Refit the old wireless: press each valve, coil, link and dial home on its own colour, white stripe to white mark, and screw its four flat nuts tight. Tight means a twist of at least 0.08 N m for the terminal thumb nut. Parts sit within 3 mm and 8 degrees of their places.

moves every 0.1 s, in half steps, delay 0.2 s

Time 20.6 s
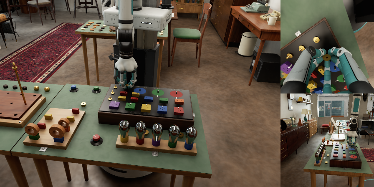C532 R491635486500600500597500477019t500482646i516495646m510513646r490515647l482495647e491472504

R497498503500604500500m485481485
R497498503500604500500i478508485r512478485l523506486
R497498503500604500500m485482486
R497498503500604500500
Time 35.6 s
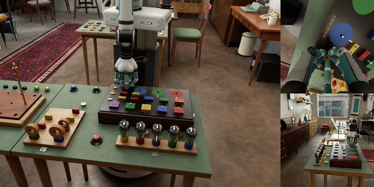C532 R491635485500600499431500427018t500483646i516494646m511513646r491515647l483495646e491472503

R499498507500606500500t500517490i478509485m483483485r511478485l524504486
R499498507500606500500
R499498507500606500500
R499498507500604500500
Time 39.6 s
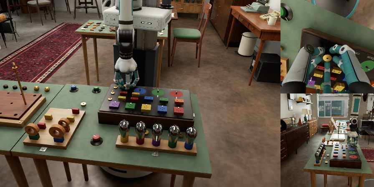C532 R491635486500600500588500452033t500476646i523492647m514520647r486519646l477493646e491472503

R498498501500394500500
R499498503500394500500
R499498503500392500500
R499498503500392500500
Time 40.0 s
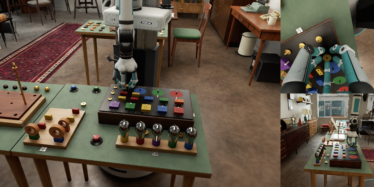C532 R491635486499600500596501529033t500476646i523492647m514520647r486519646l477493646e491472503

R498498501502394499500
R499498503502402499500
R499498503499438498500
R499498503499476498500
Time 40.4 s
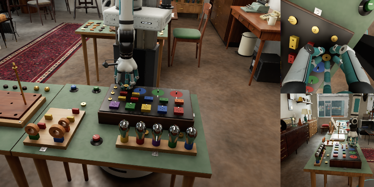C532 R491635486499600500546500589033t500476646i523492647m514520647r486519646l477493646e491472503

hold
hold
R499500503500506500500t500501500i498501500m499498500r501499500l501500500
R499498503500512500500t500505500i495502500m497495500r503496500l504501500
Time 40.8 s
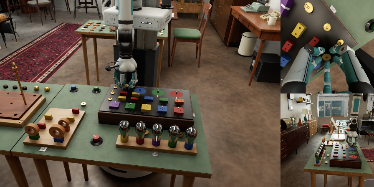C532 R491635486500600500528500596033t500476646i523492647m514520647r486519646l477493646e491472503

R498498501500526500500t500508500i492503500m495493500r505493500l508502500
R498498501498546501500t500510500i495502500m497495500r506492500l510503500
R499500503498572501500t500500501i494502499m496495499r503496500l505501500
R500500504500592500500t500501499i498501499m498498499r501497499l502500499
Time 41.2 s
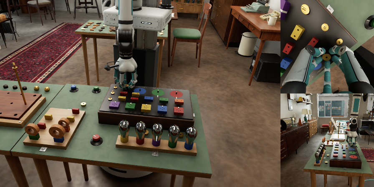C532 R491635486500600500542500591023t500480647i519494647m511516647r489516647l480494647e491472503

R500500504500602500500t500508495i489504494m492490494r506490493l510503494
R499500503500604500500t500515491i481507488m488484488r511483487l519506487
R497500503500604500500t500519489i476508484m485480484r514479484l525507484
R497498503500604500500i478508485
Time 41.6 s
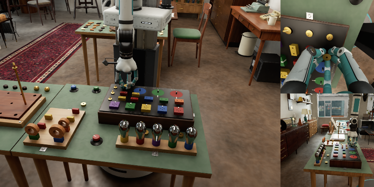C532 R491635486500600500590500544020t500481647i517494647m510514647r490515647l482494647e491472503

R497498503500604500500t500517491l524505485
R497498503500604500500
R497498503500604500500
R497498503500604500500
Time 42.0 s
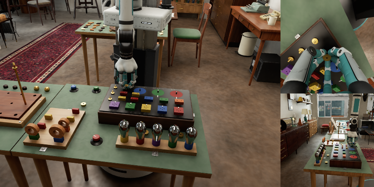C532 R491635486500600500595500468018t500483646i516495646m510513647r491515647l482496646e491472503

R497498503500604500500
R497498503500604500500r512478484l524504485
R497498503500604500500
R495498504500604500500t500516490m484482484
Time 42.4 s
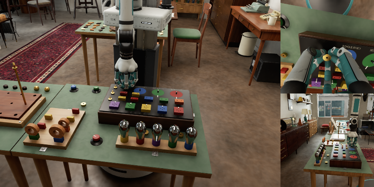C532 R491635486500600500545500411018t500483646i516495646m510513647r491515646l482496646e491472503

R495498504500604500500
R496498506500604500500
R496498506500604500500
R496498506500604500500
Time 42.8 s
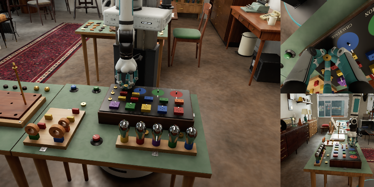C532 R491636485500600500469500405018t500482646i516495646m510513646r491515646l483495646e491472503

R496498506500604500500m484482485r511478485l523504486
R498496505500604500500
R499498507500606500500
R499498507500604500500
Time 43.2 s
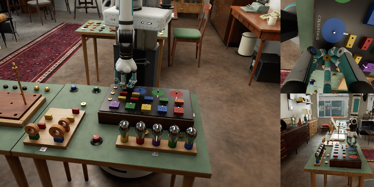C532 R491636485500600500411500454018t500482646i516495646m510513646r490514646l483495646e491472503

R499496507500604500500
R499498507500602500500
R498498505500584500500t500517490i479509486m483483485r510478485l524502485
R498496505500562500500
